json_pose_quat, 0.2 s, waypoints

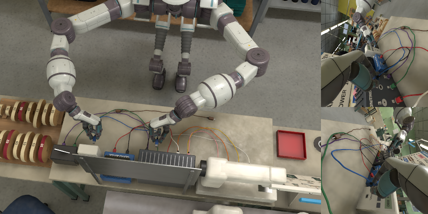R 921 -332 107, 57 12 -82, -6 99 10, 2, tips 21 43 153, 24 74 155, 9 56 78. L 917 5 178, 55 -2 -84, -8 99 -7, 2, tips 20 -43 153, 24 -75 155, 9 -55 79. Base. Camera 1467 73 1757, -42 -4 -91, -13 99 1
{"right": {"position": [0.921, -0.332, 0.107], "rotation": [0.297, -0.011, 0.953, 0.057], "gripper": 0.002, "thumb": [0.021, 0.043, 0.153], "index": [0.024, 0.074, 0.155], "middle": [0.009, 0.056, 0.078]}, "left": {"position": [0.917, 0.005, 0.178], "rotation": [0.286, -0.046, 0.957, -0.022], "gripper": 0.002, "thumb": [0.020, -0.043, 0.153], "index": [0.024, -0.075, 0.155], "middle": [0.009, -0.055, 0.079]}, "base": [0.000, 0.000, 0.000]}

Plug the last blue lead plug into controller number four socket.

{"right": {"gripper": 0.000, "thumb": [0.023, 0.051, 0.151], "index": [0.025, 0.067, 0.153], "middle": [0.009, 0.056, 0.079]}, "left": {"gripper": 0.000, "thumb": [0.022, -0.049, 0.152], "index": [0.025, -0.068, 0.153]}}
